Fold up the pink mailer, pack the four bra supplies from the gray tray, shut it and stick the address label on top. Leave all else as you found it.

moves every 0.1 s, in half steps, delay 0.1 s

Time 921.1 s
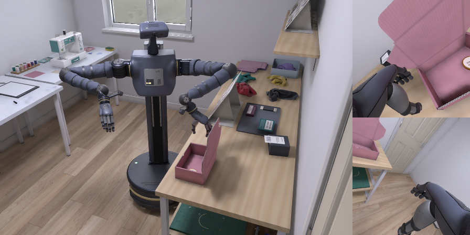C529 R407720616507598480532479408090t515494625i521600625m504599625r487599622l472600605e326670688 L537732619500600499406500534063t515492624i521415625m504414625r488414621l472412609e578652664

hold
hold
L502502509504500501500
L502506521511500505500e515514513
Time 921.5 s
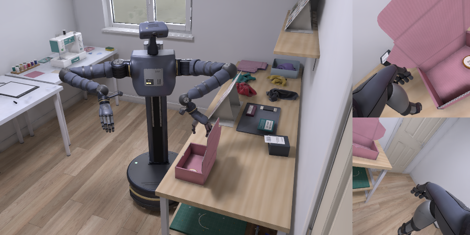C529 R407720616507598480532479408090t515494625i521600625m504599625r487599622l472600605e326670688 L537732620500600500406500534063t515492624i521415625m504414625r488414621l472412609e578653664

L502508534519502512500e531528528
L506510550526504518500e538536541
L510508566532504524500e543540552
L514502577536506527500e550540569
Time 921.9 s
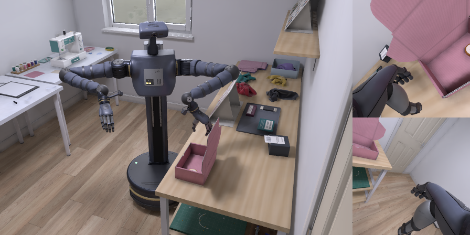C529 R407720616507598480532479408090t515494625i521600625m504599625r487599622l472600605e326670688 L538734629489598517408484535063t515492624i521415625m504414625r488414621l472412609e586660672

L519494583534508531500e547542581
L522486586534510533500e548538592
Re499500502 L528476588532512533500e541530600
L530470588528514531500e532516602
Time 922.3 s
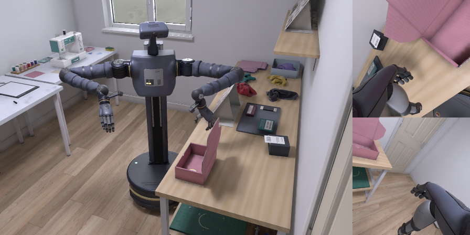C529 R407720616507598480532479408090t515494625i521600625m504599625r487599622l472600605e326670689 L542731649469585543417454532063t515492624i521415625m504414625r488414621l472412609e596668692

L530466586522514530500e521508602
L529464578517514526500e515500596
L527464569515512521500e508492584
L523468557511510518500
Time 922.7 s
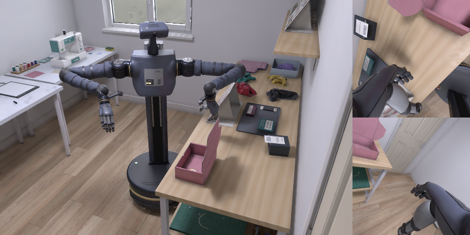C529 R407720616507598480532479408090t515494625i521600625m504599625r487599622l472600605e326670689 L548723668458570558433433531063t515492624i521415625m504414625r488414621l472412609e600668714

L516474543509510513500
L510482528504508507500
L505492512
L501498502502500501500
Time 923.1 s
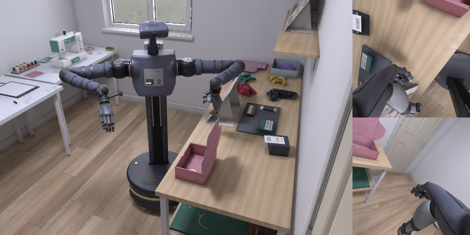C529 R407720616507598480532479408090t515494625i521600625m504599625r487599622l472600605e326670689 L551718676456563564440426532063t515492624i521415625m504414625r488414621l472412609e601667722

L500500500
hold
hold
hold
L507500496500494500500
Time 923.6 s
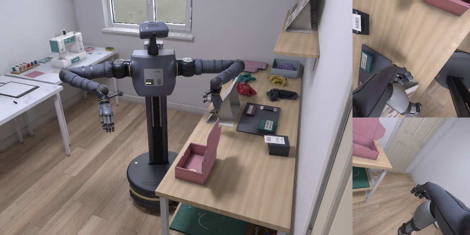C529 R407720616507598480532479408090t515494625i521600625m504599625r487599622l472600605e326670688 L551718677456563565441426531063t515492624i521415625m504414625r488414621l472412609e601667722

L522500490498486499500
L543500484499474498500
L560500480499464496500
L579500482497454495500
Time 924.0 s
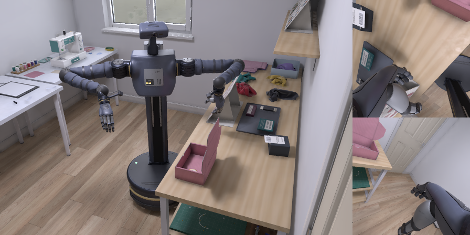C529 R407720616507598480532479408090t515494625i521600625m504599625r487599622l472600605e326671688 L556718674450563559437427525063t515492624i521415625m504414625r488414621l472412609e600666725

L600500486496444493500
L620500496497436491500e492496554
L636498512498430491500e489500557
L647498532498424491500e486502561
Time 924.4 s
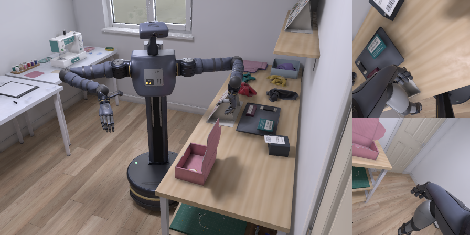C529 R407720616507598480532479408090t515494625i521600625m504599625r487599622l472600605e326671689 L577718670434567533428430498063t515492624i521415625m504414625r488414621l472412609e599665734

L655498555498420491500
L656498580499420489500
L648498605499420489500e474496565
L636498624501420490500e473506563
